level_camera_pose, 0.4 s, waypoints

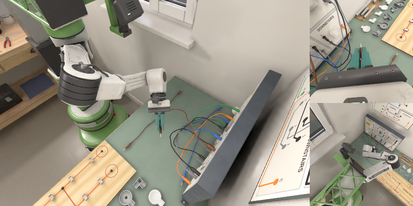R 11 633 317, 5 64 -76, -100 0 -6, 10. Base. Camera 1691, -2 81 58, 100 2 0
R503658329505564424400500494010 B500500500

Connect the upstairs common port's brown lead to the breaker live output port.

R523635333536565433412500452000
